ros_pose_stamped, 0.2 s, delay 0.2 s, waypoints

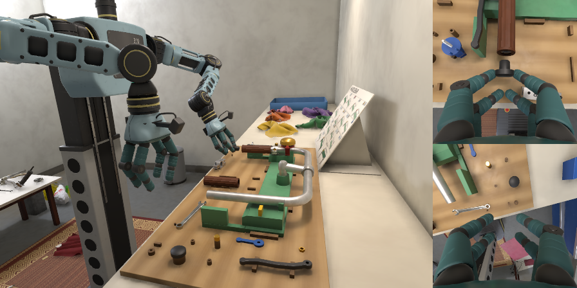R 394 -383 163, 0 0 -100, -28 -96 0, 36, tips 19 -26 131, 19 26 131, -19 26 131, -19 -26 131. L 406 151 61, 50 -1 -87, 0 -100 1, 24, tips 19 20 131, 19 -21 131, -19 -9 128, -19 8 128. Base. Camera 679 -823 364, -30 92 -26, 95 30 -6
right_pose: {position: {x: 0.3941, y: -0.3829, z: 0.1626}, orientation: {x: -0.990, y: 0.141, z: 0.001, w: 0.001}}
right_gripper: {position: 0.0359}
right_thumb: {thumb_x: 0.0185, thumb_y: -0.0258, thumb_z: 0.1314}
right_index: {index_x: 0.0186, index_y: 0.0262, index_z: 0.1310}
right_middle: {middle_x: -0.0186, middle_y: 0.0258, middle_z: 0.1310}
right_ring: {ring_x: -0.0186, ring_y: -0.0262, ring_z: 0.1309}
left_pose: {position: {x: 0.4062, y: 0.1505, z: 0.0612}, orientation: {x: 0.966, y: 0.000, z: 0.258, w: 0.004}}
left_gripper: {position: 0.0245}
left_thumb: {thumb_x: 0.0189, thumb_y: 0.0197, thumb_z: 0.1309}
left_index: {index_x: 0.0186, index_y: -0.0210, index_z: 0.1309}
left_middle: {middle_x: -0.0186, middle_y: -0.0091, middle_z: 0.1276}
left_ring: {ring_x: -0.0186, ring_y: 0.0083, ring_z: 0.1276}
base: {forward: 0.0000, left: 0.0000, turn_left: 0.000}

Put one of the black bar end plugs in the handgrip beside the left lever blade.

right_pose: {position: {x: 0.3941, y: -0.3831, z: 0.1625}, orientation: {x: -0.990, y: 0.143, z: 0.002, w: 0.004}}
right_index: {index_x: 0.0186, index_y: 0.0263, index_z: 0.1310}
right_middle: {middle_x: -0.0186, middle_y: 0.0263, middle_z: 0.1310}
right_ring: {ring_x: -0.0186, ring_y: -0.0267, ring_z: 0.1309}
left_pose: {position: {x: 0.4173, y: 0.1486, z: 0.0609}, orientation: {x: 0.963, y: -0.001, z: 0.271, w: 0.000}}
left_gripper: {position: 0.0102}
left_thumb: {thumb_x: 0.0189, thumb_y: 0.0174, thumb_z: 0.1299}
left_index: {index_x: 0.0186, index_y: -0.0168, index_z: 0.1299}
left_middle: {middle_x: -0.0186, middle_y: -0.0170, middle_z: 0.1300}
left_ring: {ring_x: -0.0186, ring_y: 0.0161, ring_z: 0.1300}
base: {forward: 0.0001, left: 0.0001, turn_left: 0.000}
